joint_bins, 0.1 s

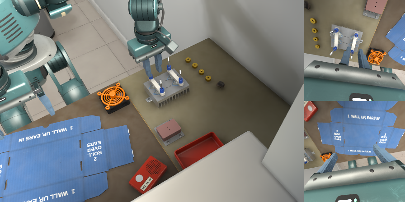R joints 102 12 -84 92 -78 98 -99, 417 13 988, 0 0 -100, 0 -100 0, 110. L joints 95 82 -90 118 92 -93 36, 370 371 903, 1 0 -100, 0 -100 0, 24. Torso joints 310. Base. Camera 872 147 1459, -57 23 -79, 49 86 -10

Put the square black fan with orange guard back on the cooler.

128 128 128 128 128 128 128 255 138 126 121 136 132 126 139 148 128 128 128 128
